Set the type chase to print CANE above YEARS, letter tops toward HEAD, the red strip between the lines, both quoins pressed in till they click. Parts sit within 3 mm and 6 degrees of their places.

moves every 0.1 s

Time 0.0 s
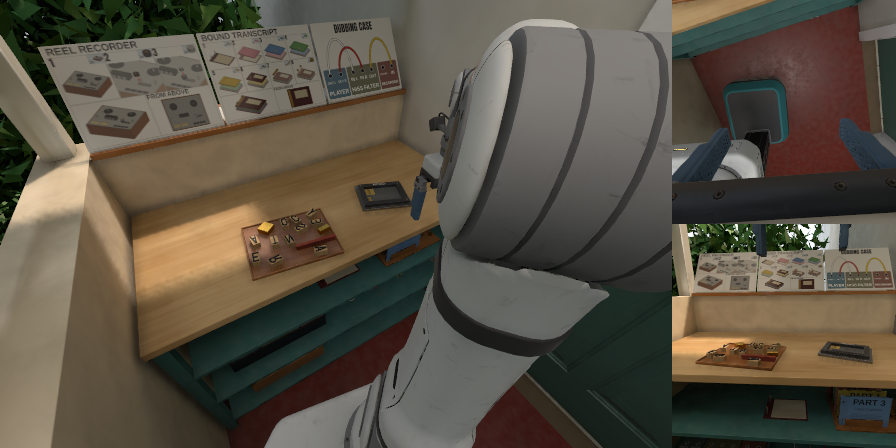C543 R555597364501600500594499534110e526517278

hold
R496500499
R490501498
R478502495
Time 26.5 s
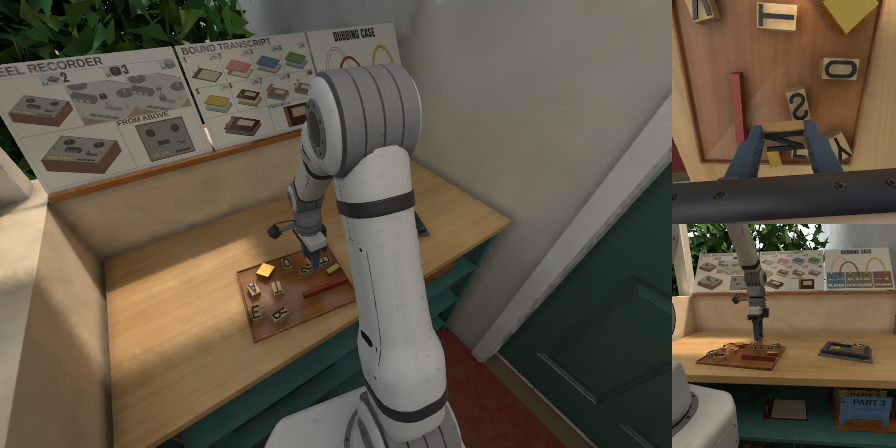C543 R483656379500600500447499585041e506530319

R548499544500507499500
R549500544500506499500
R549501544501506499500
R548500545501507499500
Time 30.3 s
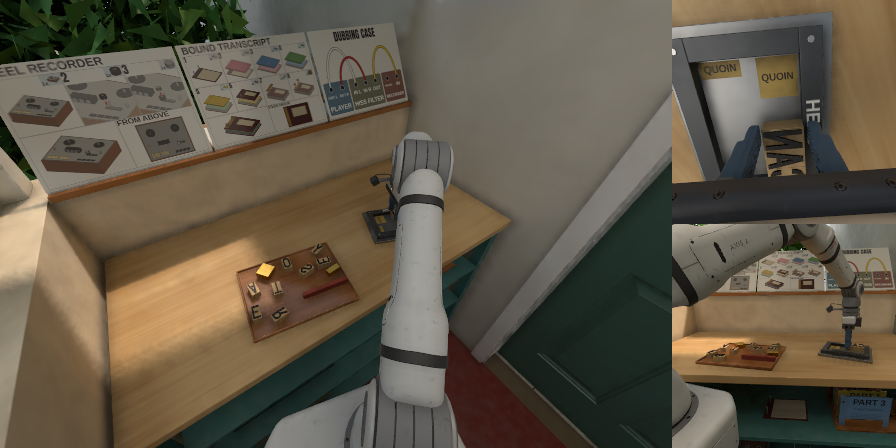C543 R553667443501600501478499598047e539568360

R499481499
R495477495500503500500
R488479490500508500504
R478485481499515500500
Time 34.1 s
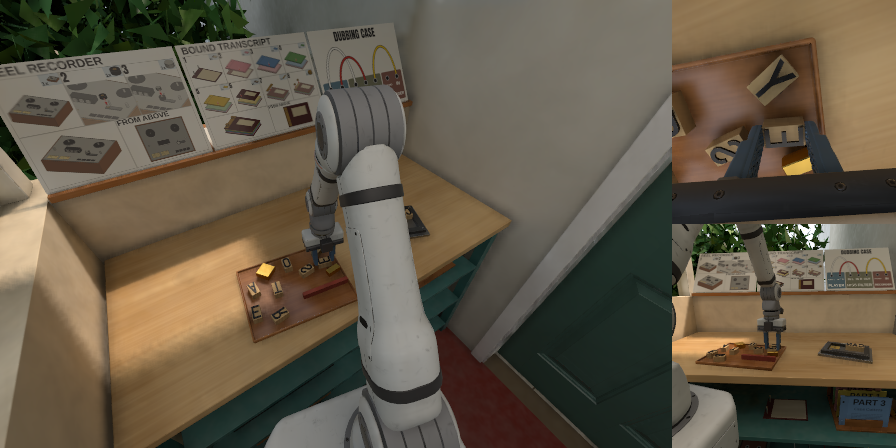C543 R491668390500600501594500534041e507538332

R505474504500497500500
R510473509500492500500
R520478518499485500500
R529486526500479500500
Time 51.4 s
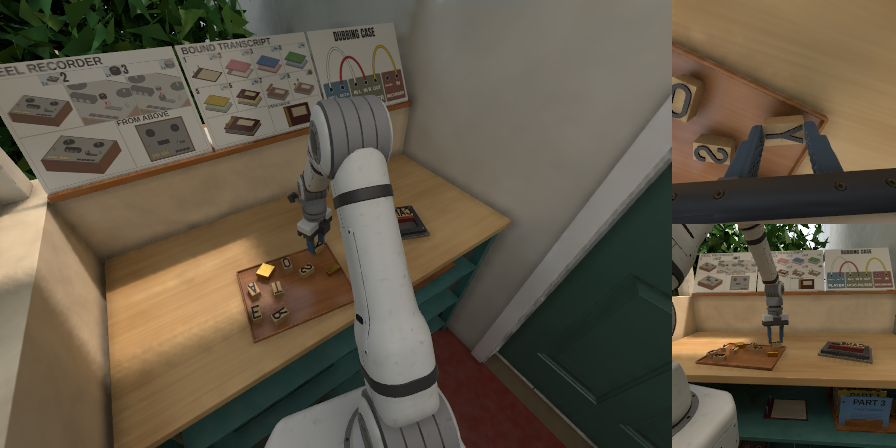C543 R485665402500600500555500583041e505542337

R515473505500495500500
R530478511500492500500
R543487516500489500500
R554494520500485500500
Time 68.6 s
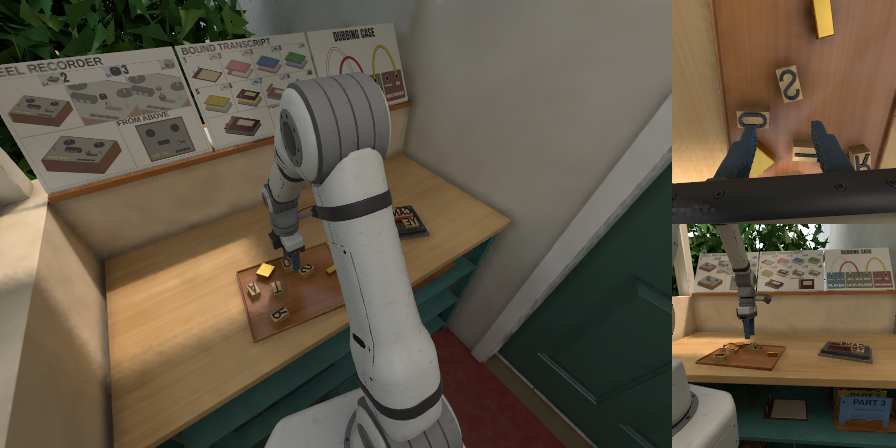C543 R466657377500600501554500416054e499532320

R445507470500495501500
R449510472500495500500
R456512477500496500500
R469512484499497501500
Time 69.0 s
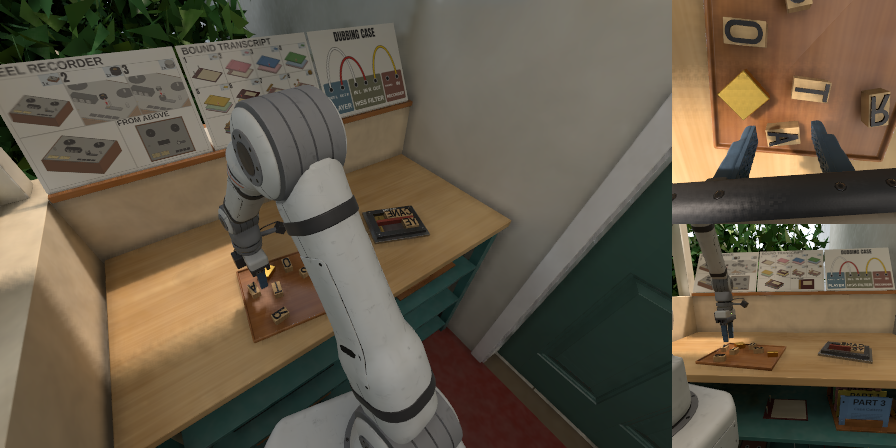C543 R446661366501600501559500419054e488535317

R482509490499498501500
R492504496
R497501499
hold
hold
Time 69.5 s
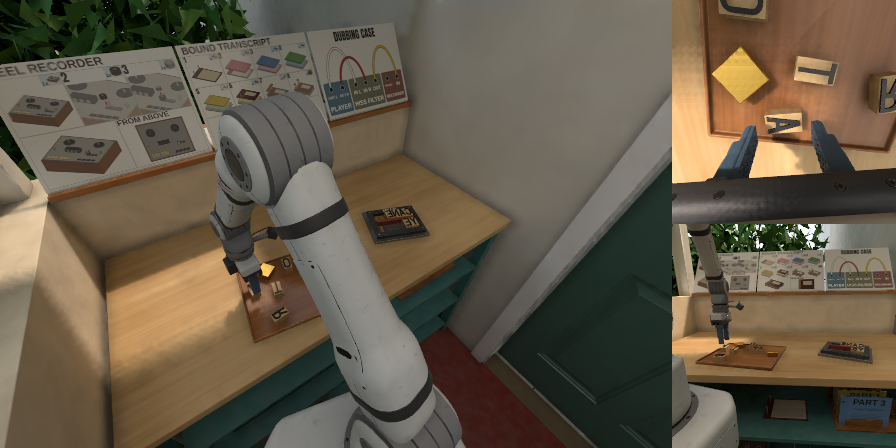C543 R442663364500600500560500420054e485536317

R501504500
R501508501
R500511501500499500500
R500512500
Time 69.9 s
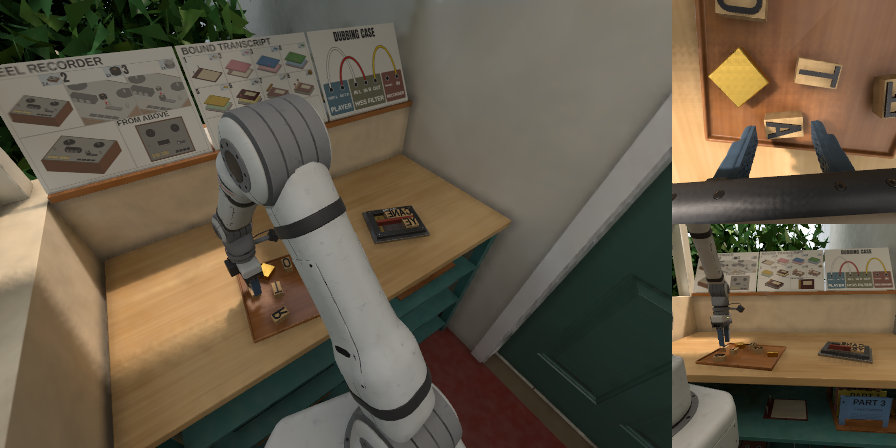C543 R442665364500600500560500420054e484538319

R500509500
R500505500
hold
hold
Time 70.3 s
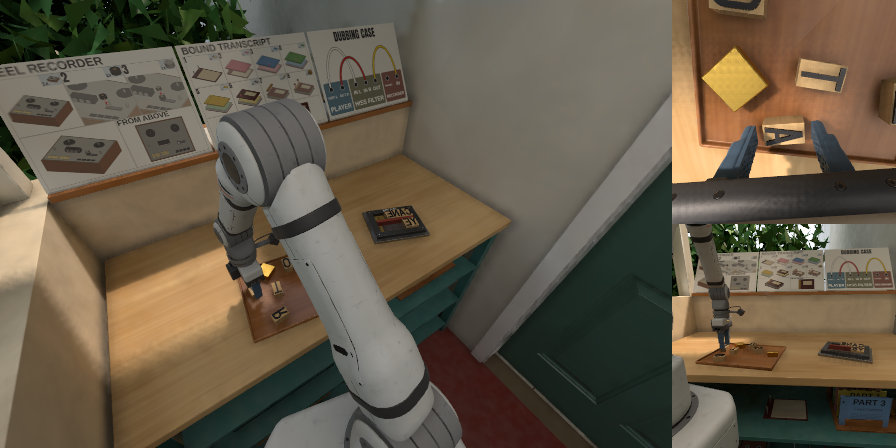C543 R442669364500600500561500421054e483539320

R500500500500500500481
hold
hold
hold
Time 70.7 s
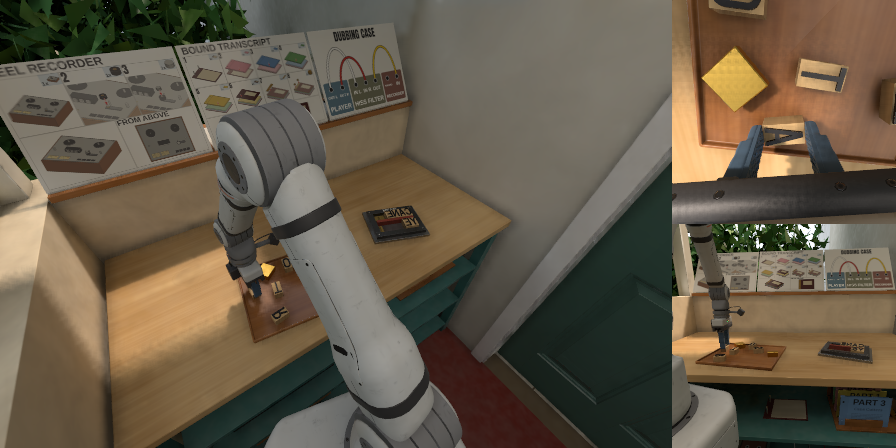C543 R442669364500600500561500421041e483539320

hold
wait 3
R500491500
R501482500
R506474503500496500500
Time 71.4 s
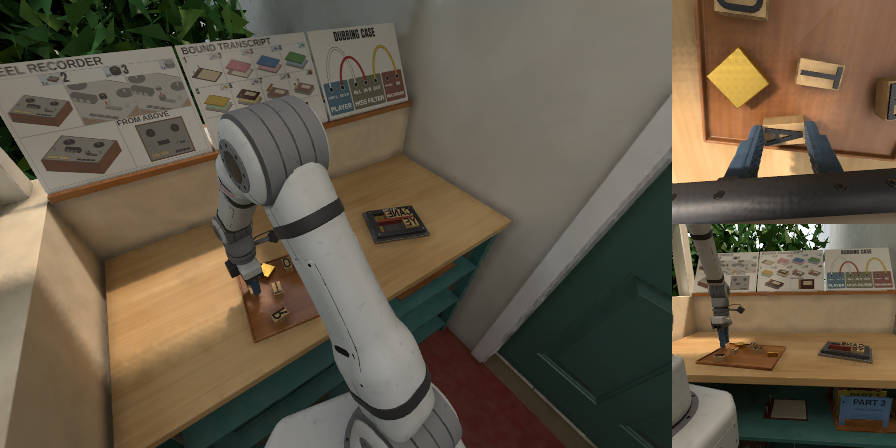C543 R443665364500600500561500421041e484537318

R514472508500491500500
R527478516500482500500
R539486522500473500500
R550494528500466500500
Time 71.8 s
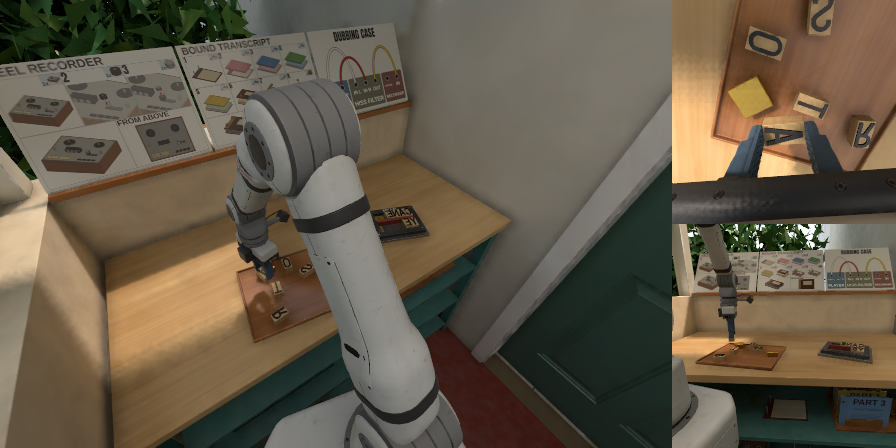C542 R451656369500600500576500434041e493533317

R556498532501462500500
R559500533501460499500
R559501533501460499500
R559501534501460499500
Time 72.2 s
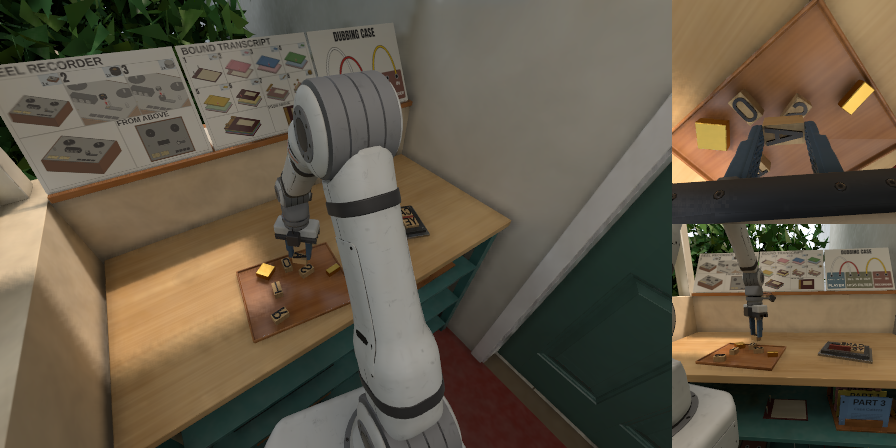C543 R478655385499600500600501492041e504532323

R559500534501460499500
R559500534501459499500
R559500533500459499500
R559501534500460499500
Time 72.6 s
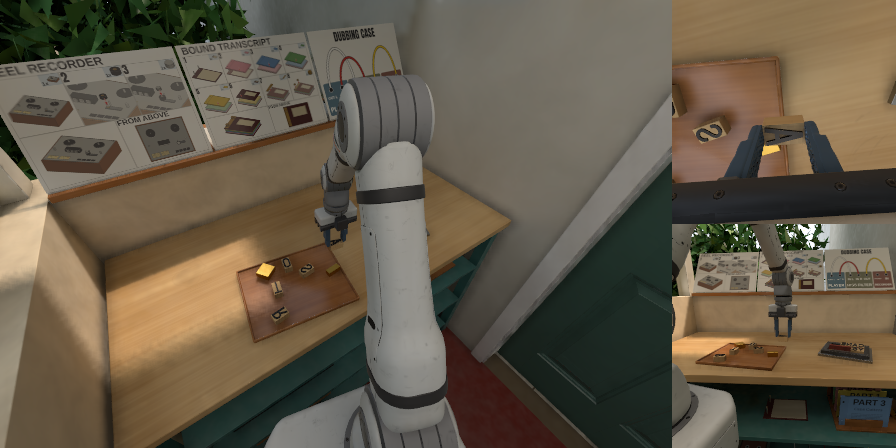C543 R503655399499600500586501550041e515535330

R559501534501460499500
R559501534501459499500
R559500534501459499500
R559502534501460499500
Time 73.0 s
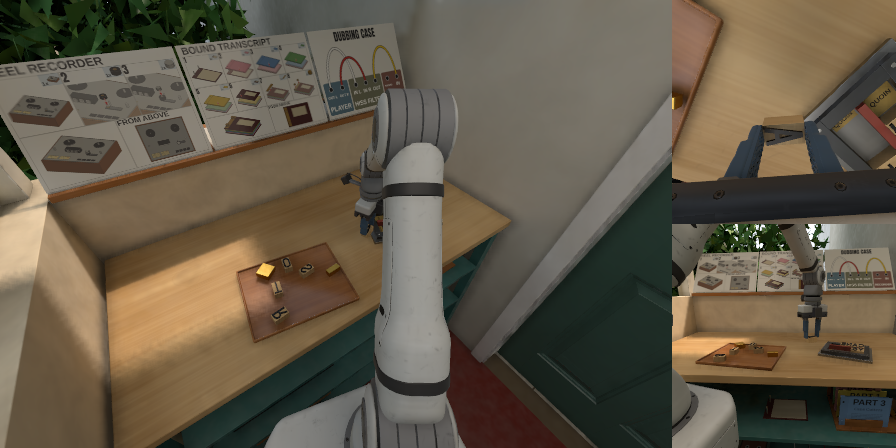C543 R528655414499600500543500590041e526541339

R558505533501460499500
R553507530501463499500
R545508526501469499500
R532508519501478499500
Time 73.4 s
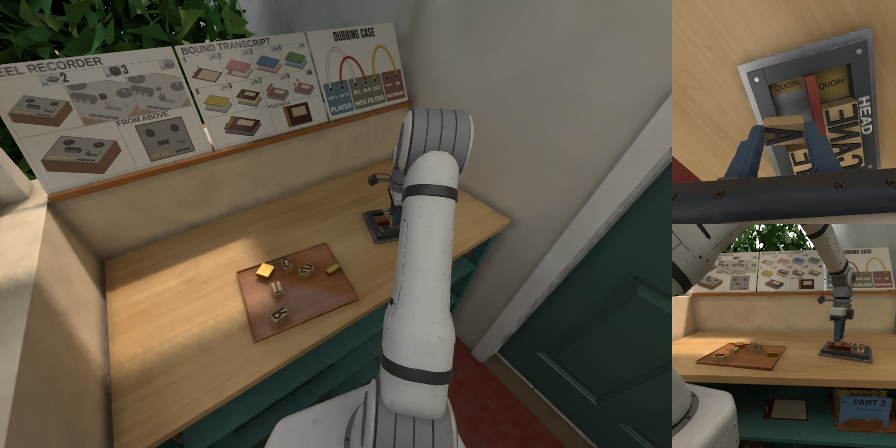C543 R549657425500600500496500600041e537551348

R519506512500486500500
R508503505
R502500501501498500500
R500500500
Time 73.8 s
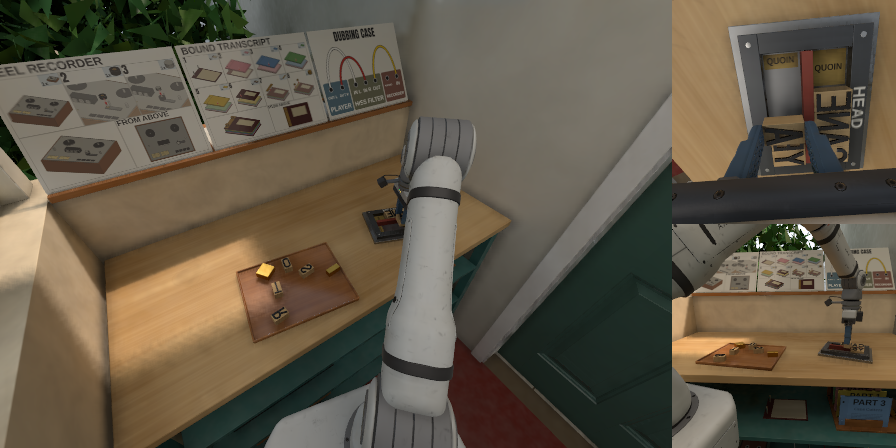C543 R556660429500600500478500598041e540554350

hold
hold
R500503500500500499500
R500506500
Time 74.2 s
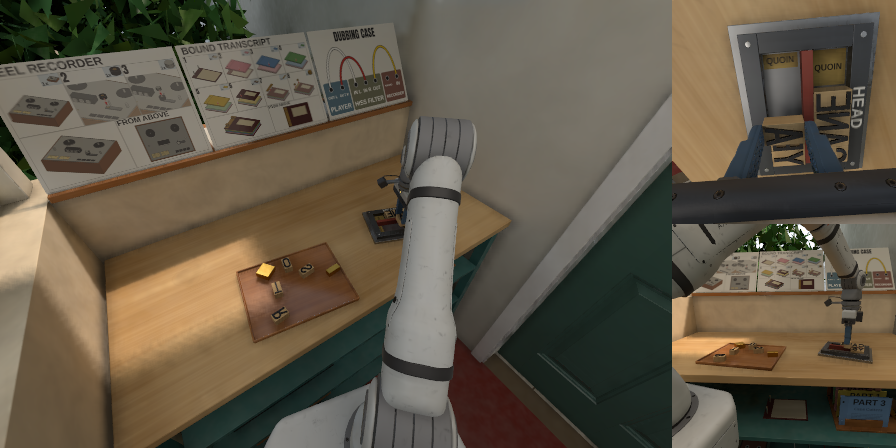C543 R556660430500600501478499597041e540555350

R499508500
R500506500
R500503502
R500501503
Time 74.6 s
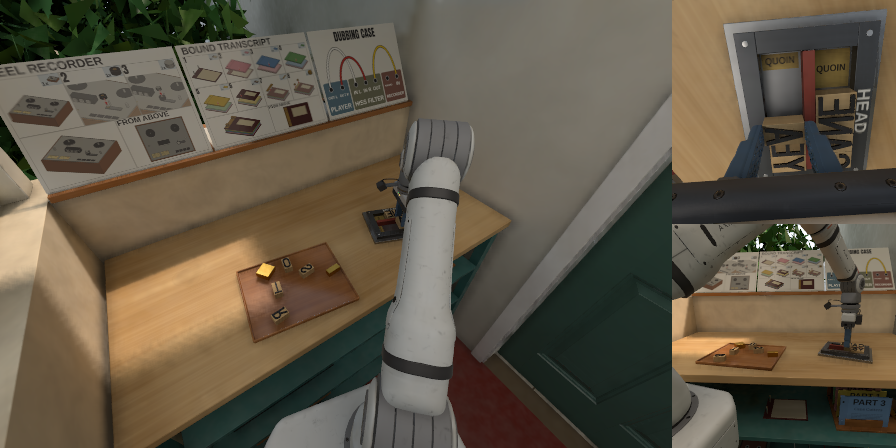C542 R556663430501600501478499597041e540556352

R499503503
R500506501
R501508501500500500500
R502508501
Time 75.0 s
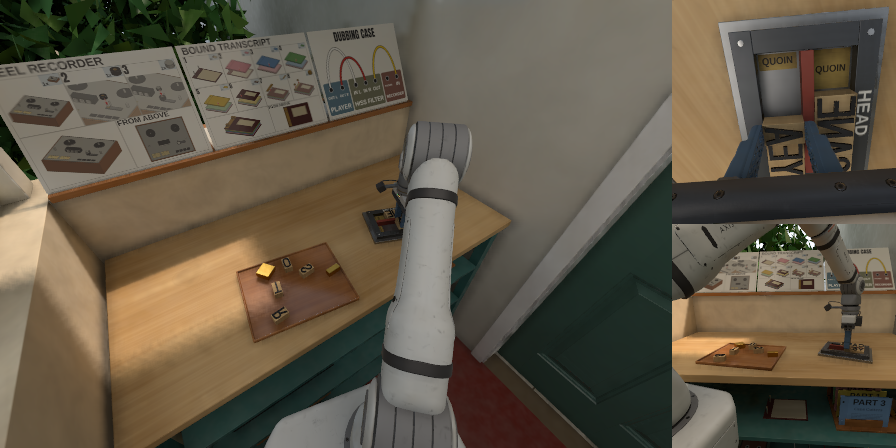C542 R556664431501600501478500598041e540557353

R502505500
R501503500
hold
hold
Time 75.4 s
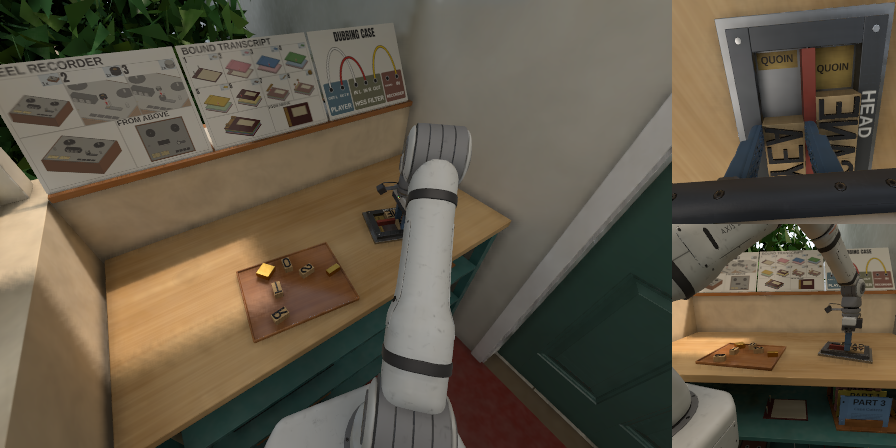C542 R557666430501600500478500597041e541558353

R501500500500500500510
R501500500500500500504
hold
hold
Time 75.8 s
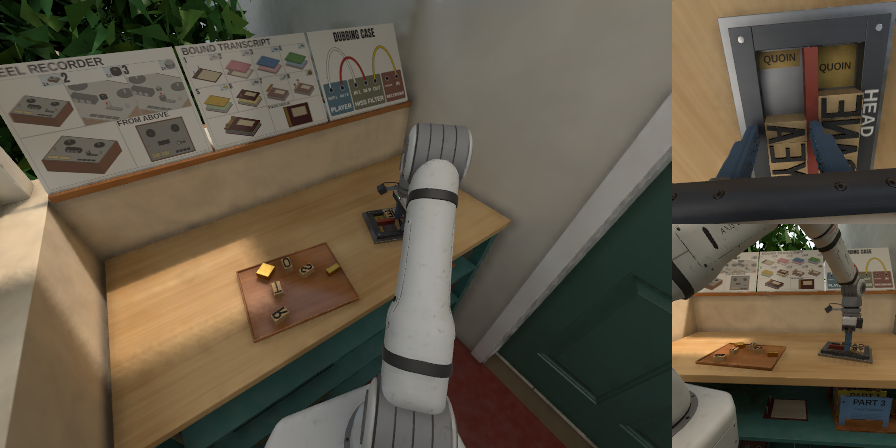C542 R557666430500600500478500597048e541558353

hold
hold
hold
hold
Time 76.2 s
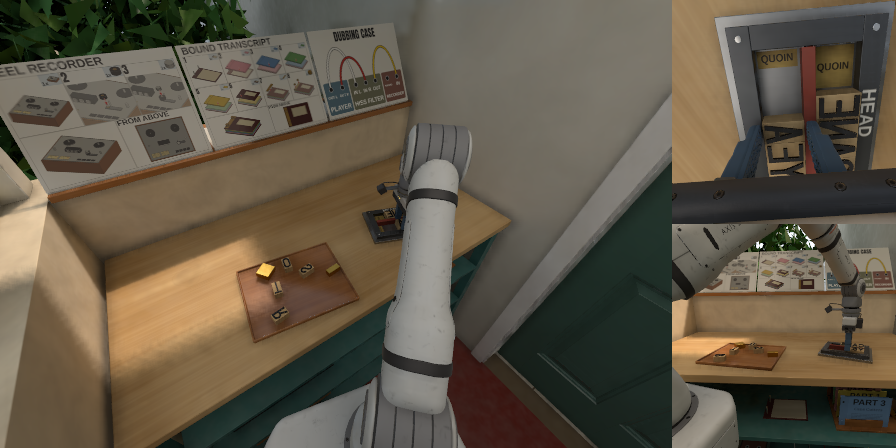C543 R557666430501600500478500597045e541558353

R499491500
R499482499
R495478495500502500500
R489480489500504500509
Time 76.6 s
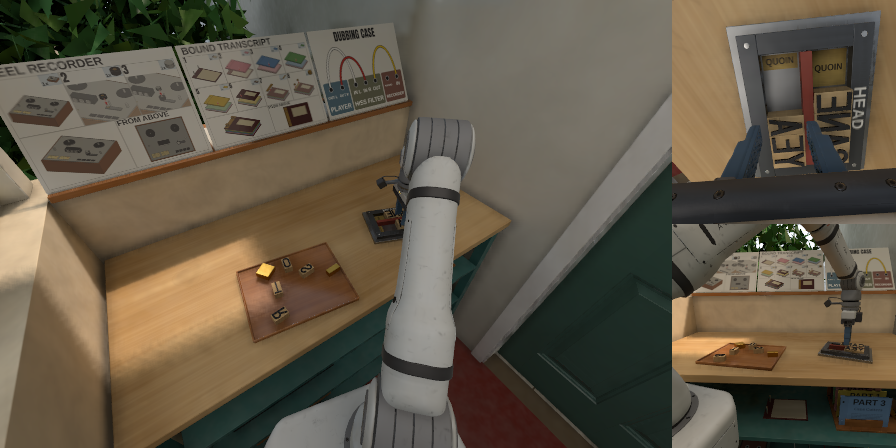C543 R556660430501600500479500598045e540555351

R478486480500507500500
R468493470500511500500
R460497463500514500500
R455499458499515500500
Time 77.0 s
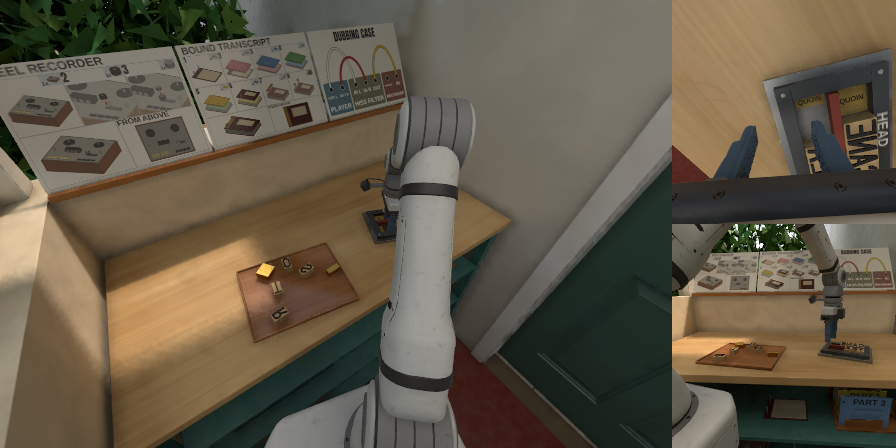C543 R541657416501600501497499600054e533544342

R452499456499516500500
R452499456500516501500
R452500456500516501500
R452500455499516501500
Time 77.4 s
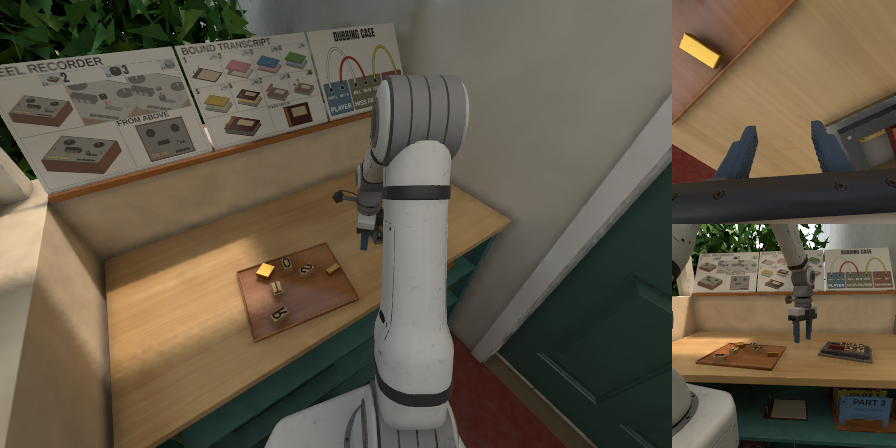C542 R520657396501600501521499598054e523535330

R452500456499516500500
R452499456499517500500
R452499456499517501500
R452500456500516501500
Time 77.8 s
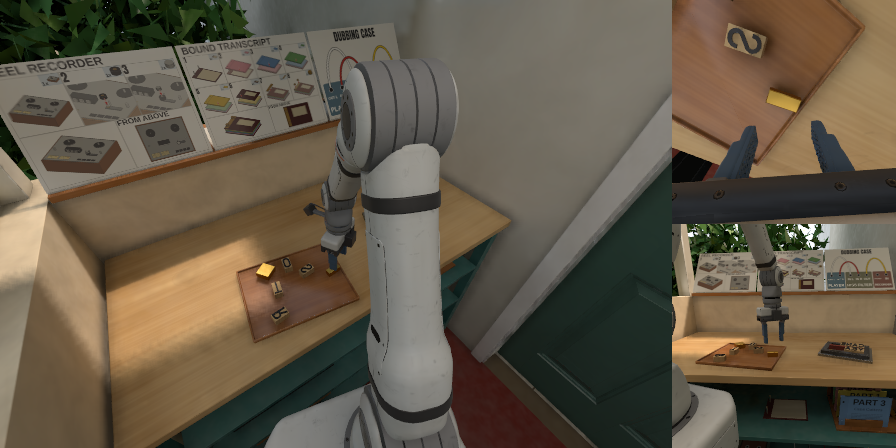C543 R499656377501600501544499590054e515528319

R452500456500516501500
R452500456499516501500
R452503456499516501500
R453507457499516501500
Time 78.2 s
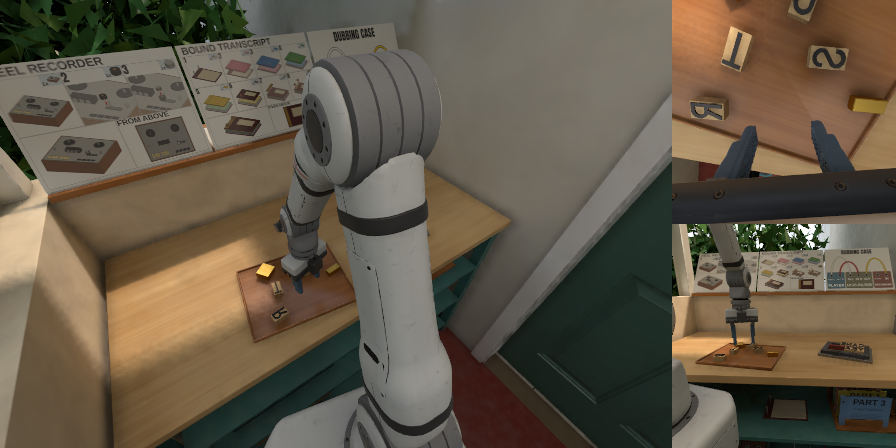C543 R479657358501600501564499576054e507525309

R457510461499514500500
R462512467500512500500
R473512476500509501500
R483509486499506501500
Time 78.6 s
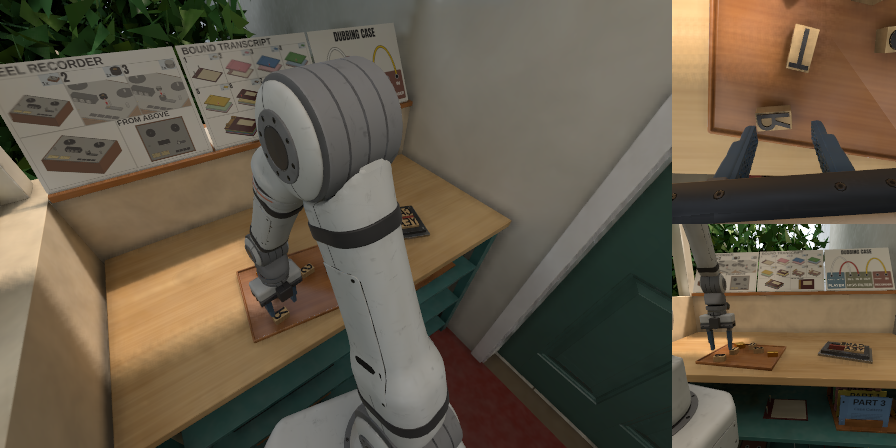C542 R466662346501600501575499566054e499526305

R492505494
hold
hold
R500499500
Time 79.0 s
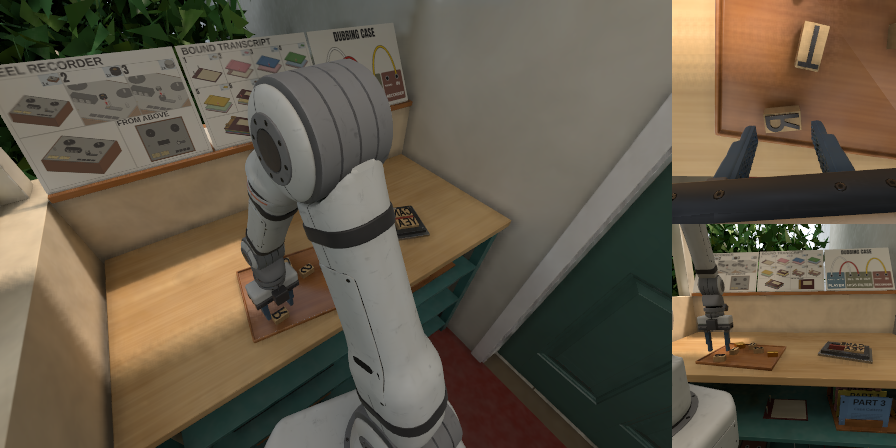C543 R464663345500600500577500564054e497527306

hold
hold
R500504499
R500508499501499500500
R500511499
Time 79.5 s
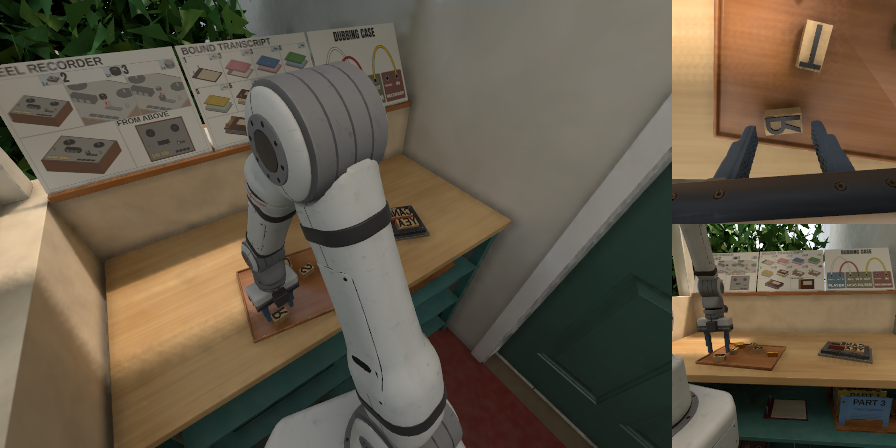C543 R464665344500600501576499565054e496527307

R500511499
R500509500
R500505500
R500502500
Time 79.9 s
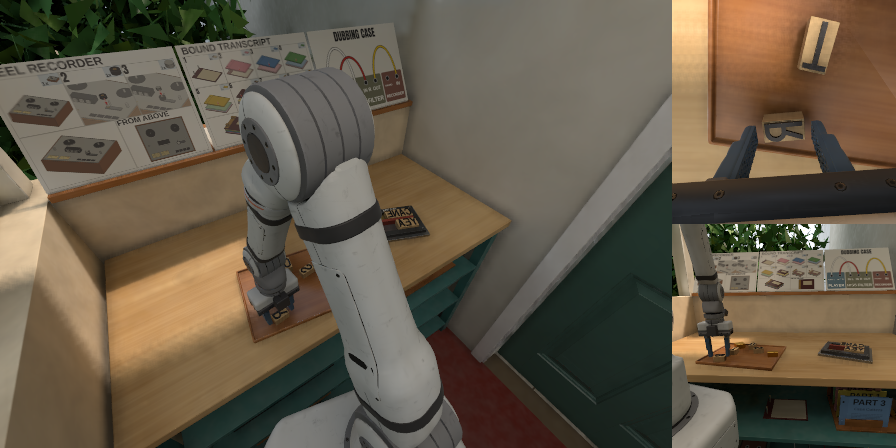C543 R464668344500600501576499565054e494529309

hold
hold
R500500500500500500481
hold
hold
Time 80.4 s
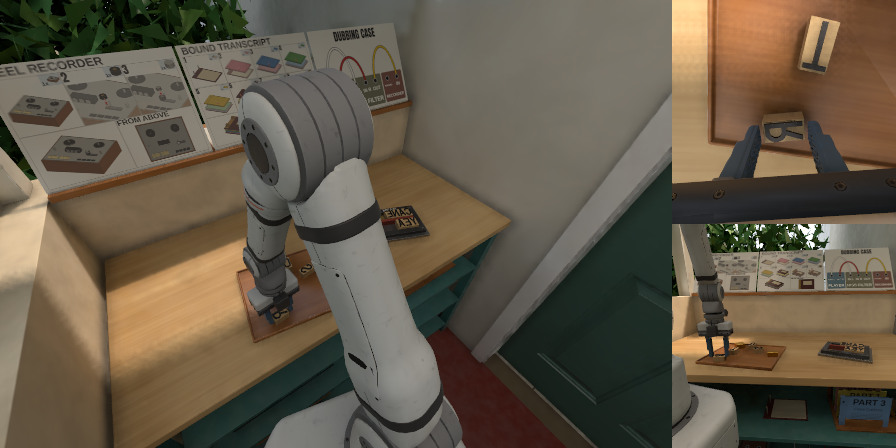C543 R464669344500600501576499565042e494529309

hold
hold
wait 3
R500491500
R501482501
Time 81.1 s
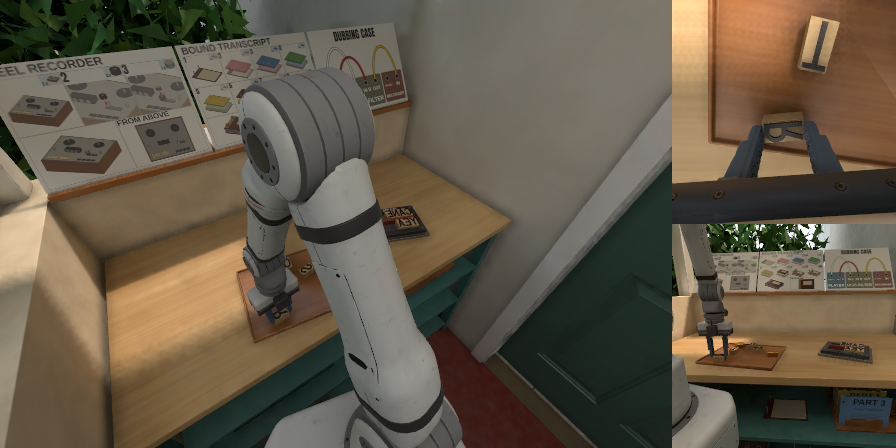C543 R464667344500600501576499565041e495528308

R505475504500503501500
R511473510500507500500
R520478520500514500500
R529486529500520500500
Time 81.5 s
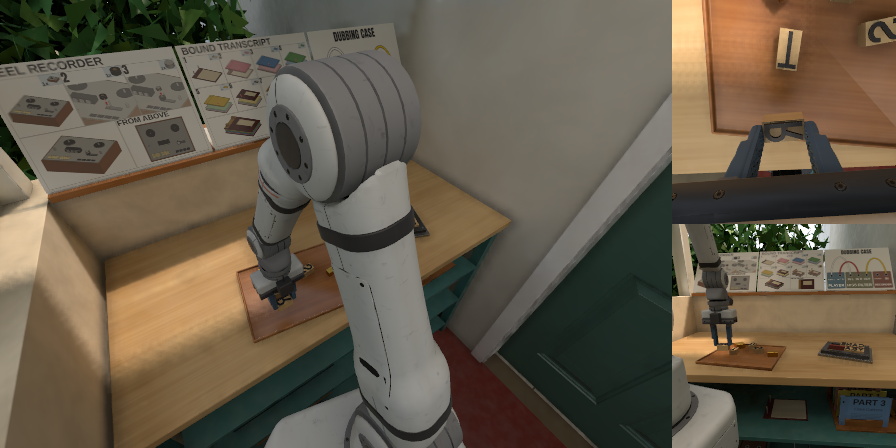C542 R467658347500600501581499559041e502524303

R538494537500526500500
R543498541500529500500
R545500543500530499500
R545500544500531499500
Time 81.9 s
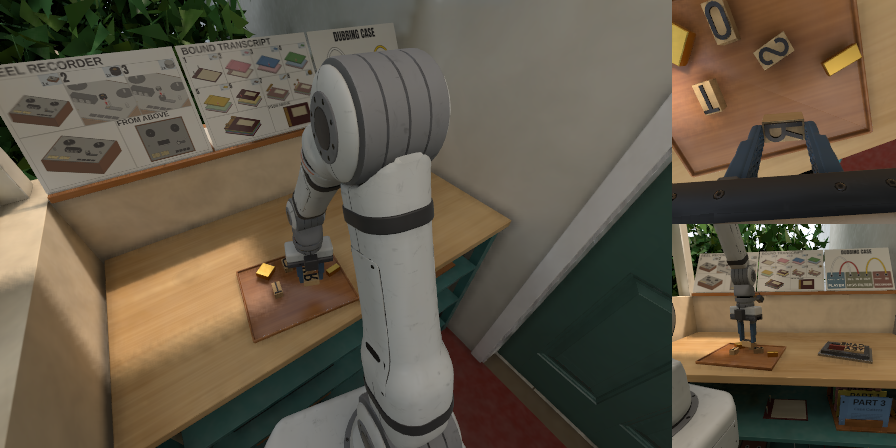C542 R486655366500600500598500518041e509525310

R545500544500531499500
R545501544501531499500
R545501543501530499500
R545500544500530500500
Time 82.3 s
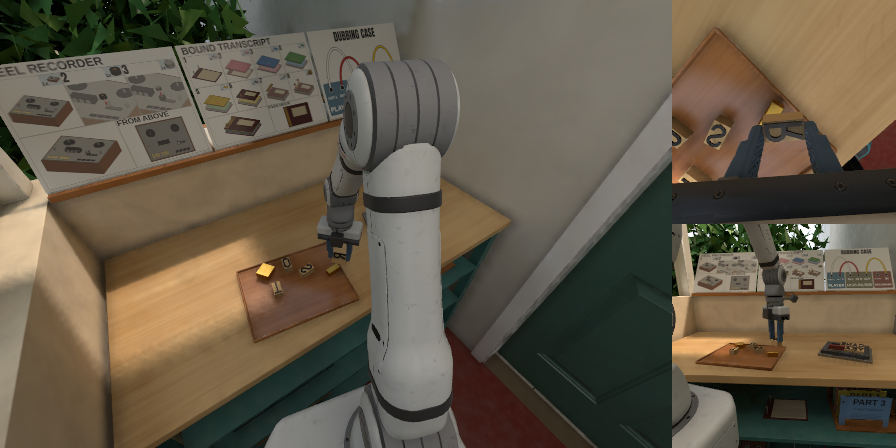C543 R505655384500600500596500473041e516529321

R545500544500531500500
R545501544500531499500
R545501543501530499500
R545501543501530500500
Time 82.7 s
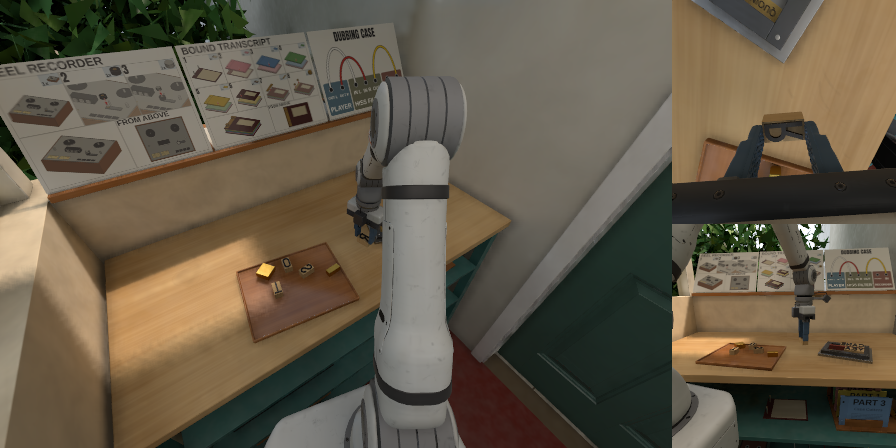C543 R525655403500600500574500433041e525536332

R545502543500531500500
R543505543500530499500
R539507539500527499500
R534508533501523500500
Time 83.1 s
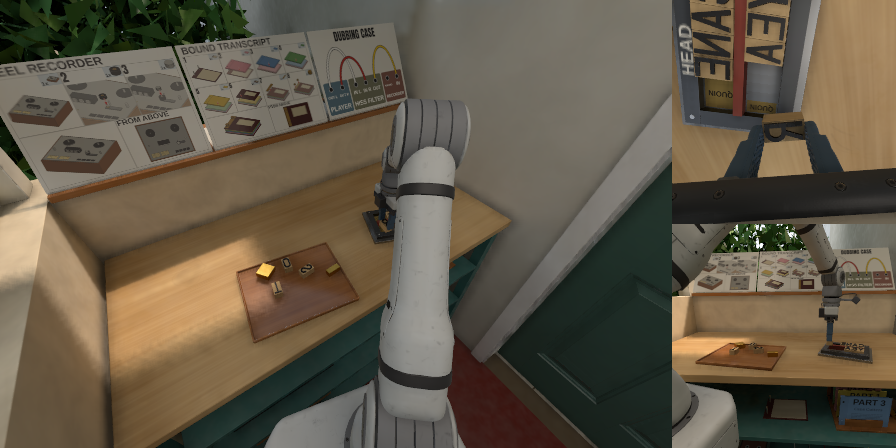C543 R543657421500600499538499408041e533547344

R524507523501517500500
R514505514501510500500
R506503507
R502501502500501499500
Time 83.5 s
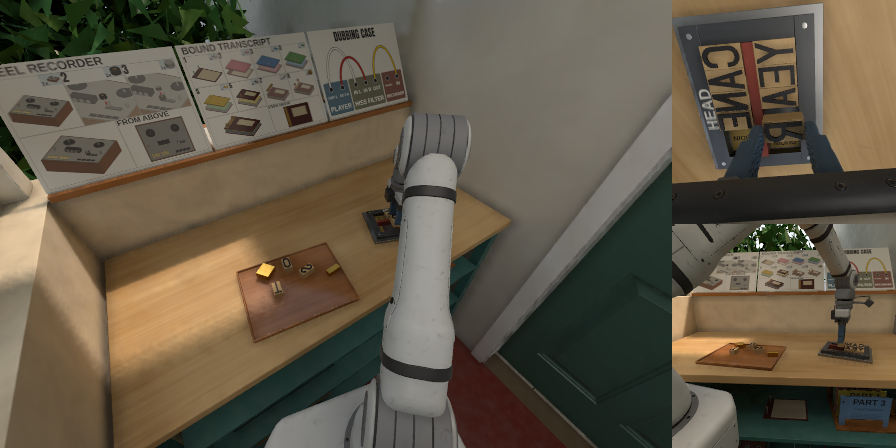C543 R550659428500600500522500402041e537553349

hold
R499499500500500500500
R500500500
R500504500
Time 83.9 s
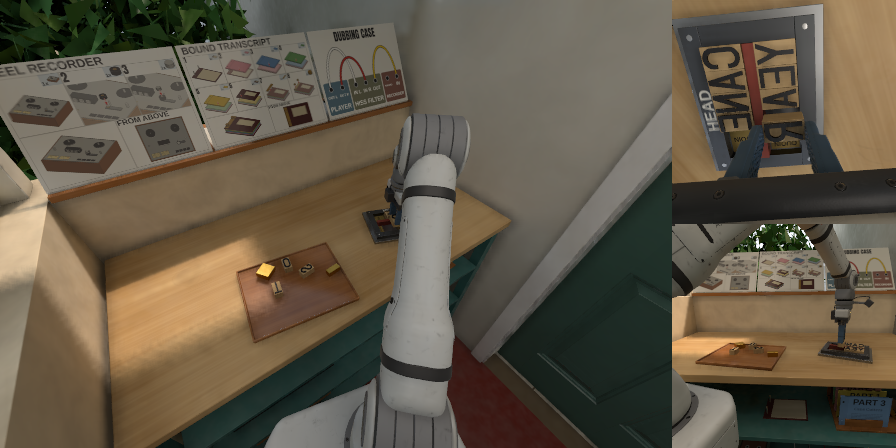C543 R550659428500600500521500402041e537553350

R499507500500500499500
R499508500
R499506500
R500503501
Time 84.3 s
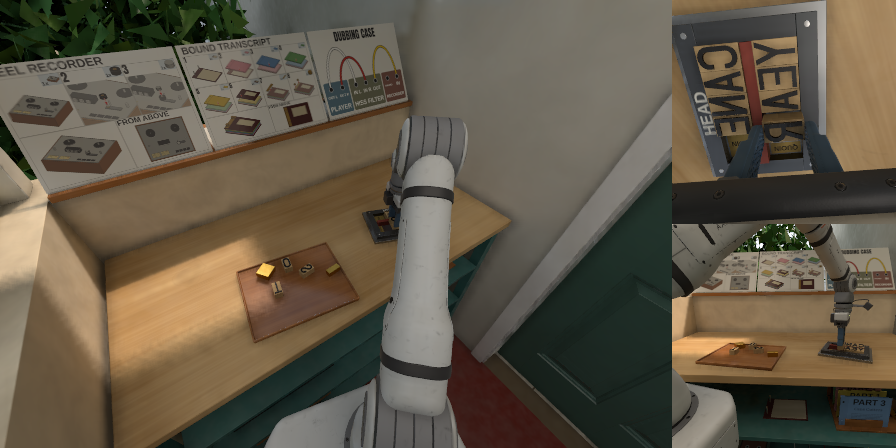C543 R550662428501600500521500402041e537554351

R500501503
R500503502
R500506501
R501508501
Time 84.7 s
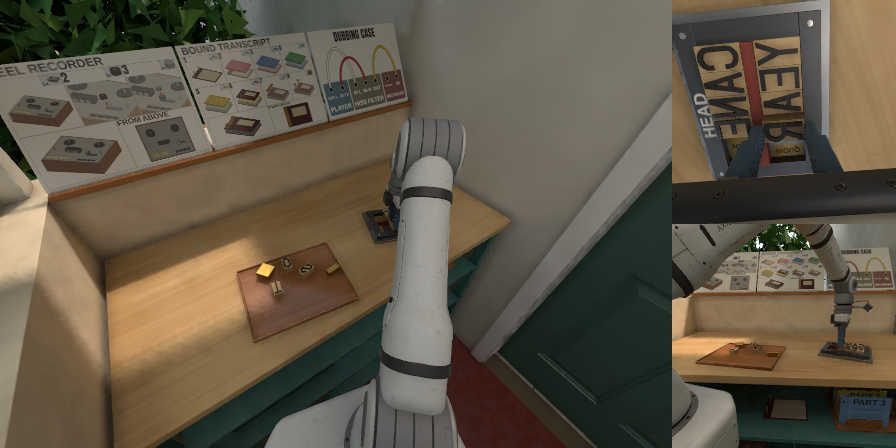C542 R550664429501600500521500402041e537556352

R502508501
R502505500
R501503500501500500500
hold
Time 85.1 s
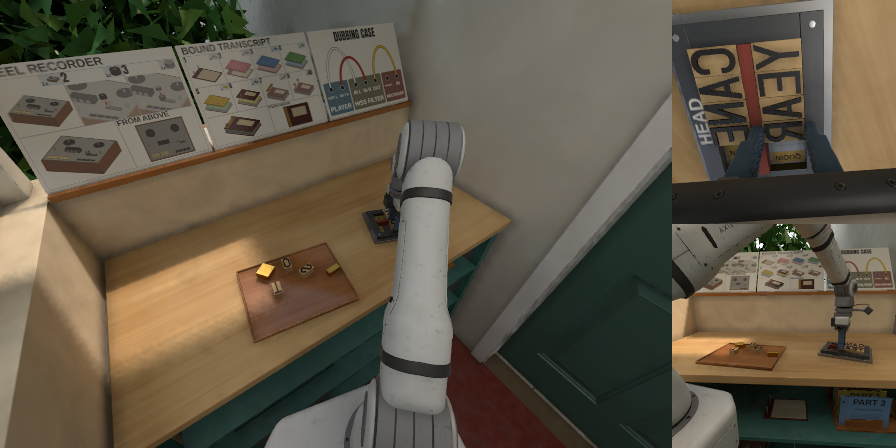C543 R551666429501600500521500402041e537556352

hold
R500500500500500500510
R501500500500500500504
hold
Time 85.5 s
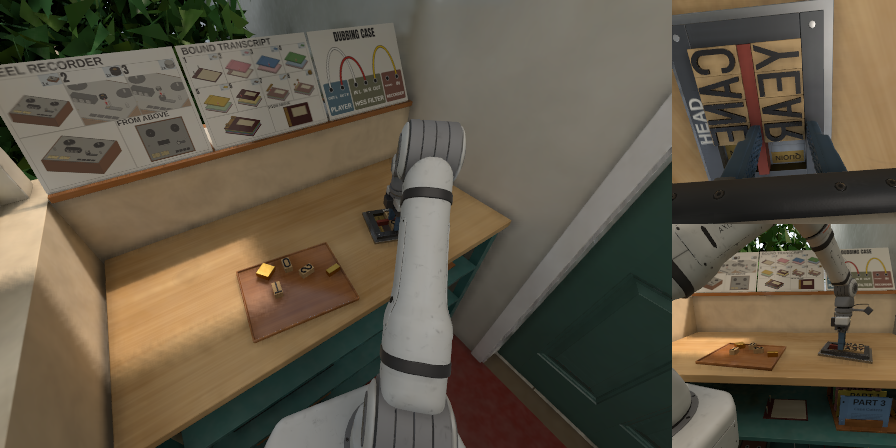C542 R551666429501600500522500402048e537556352

R500501501
hold
hold
hold
hold
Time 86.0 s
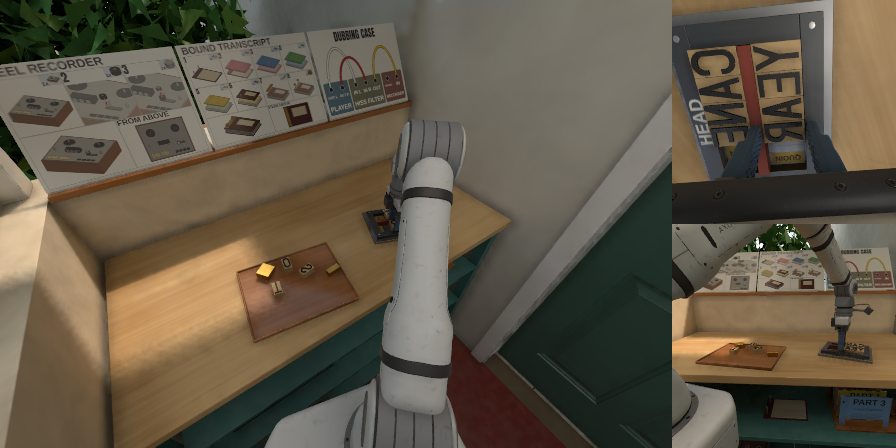C542 R551666429501600501521501402045e537556352

R500491500
R499482499
R494477496500502500500
R487480491500505500509
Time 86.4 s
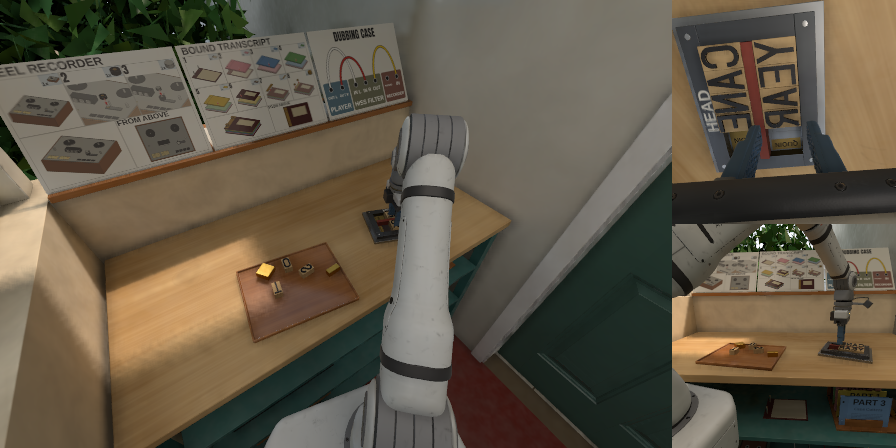C543 R549659428501600501519501402045e536553350

R474486484500511500500
R462493476499516500500
R452497469499520501500
R447499465500522501500
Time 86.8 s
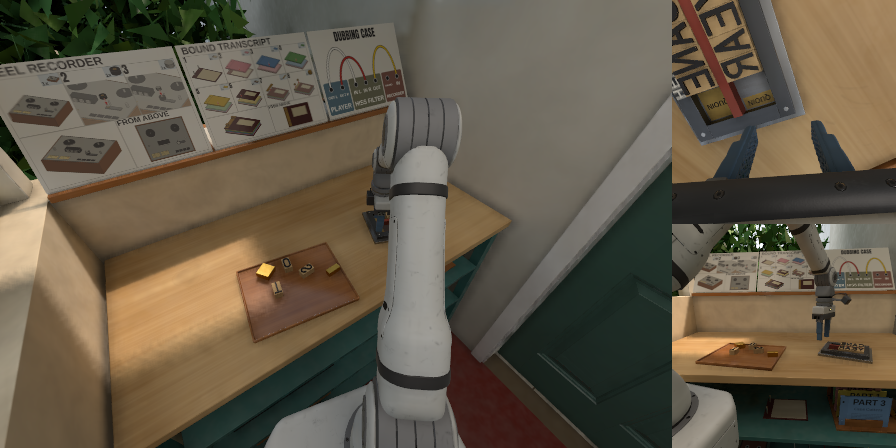C543 R532657417501600500494500400054e529545343

R444499463500523500500
R443499463500524500500
R444500464500524501500
R444500464500524501500
